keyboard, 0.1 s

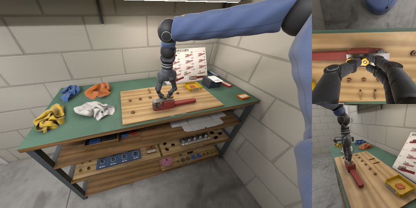R 60 406 628, 0 100 1, -98 0 -19, 11, tips 0 -18 177, 15 16 178, -15 16 178. Camera 512, 0 60 80, 100 0 0

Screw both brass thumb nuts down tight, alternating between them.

> r1 s1 e10 x11
